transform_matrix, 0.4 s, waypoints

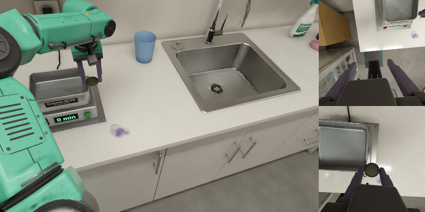R 542 -287 162, 7 -1 -100, -2 -100 1, 38. L 391 -5 374, 0 0 -100, 0 -100 0, 80. Camera -20 -260 674, 59 -30 -75, -34 -94 11
right matrix: 0.998 -0.023 0.066 0.542 -0.023 -1.000 -0.008 -0.287 0.066 0.006 -0.998 0.162; gripper: 0.038
left matrix: 1.000 0.000 -0.002 0.391 0.000 -1.000 0.002 -0.005 -0.002 -0.002 -1.000 0.374; gripper: 0.080

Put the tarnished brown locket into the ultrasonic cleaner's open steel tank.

right matrix: 0.998 -0.005 0.070 0.588 -0.005 -1.000 0.001 -0.214 0.070 -0.001 -0.998 0.139; gripper: 0.029
left matrix: 1.000 0.000 -0.001 0.391 0.000 -1.000 0.001 -0.005 -0.001 -0.001 -1.000 0.374
